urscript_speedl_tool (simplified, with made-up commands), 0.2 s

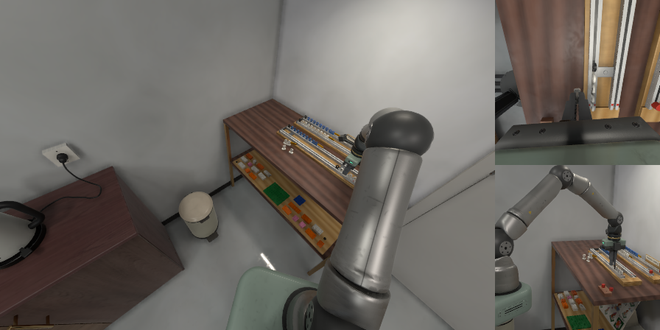R 460 637 515, 0 100 0, 74 0 68, 4. Base. Camera 1544, 0 75 66, 100 0 0

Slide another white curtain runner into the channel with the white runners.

speedl(in_tool([-0.206, 0.074, -0.032, 0.01, -0.01, 0.20]), a=5)
rq_move(255)
set_base([0.000, 0.000, 0.00])
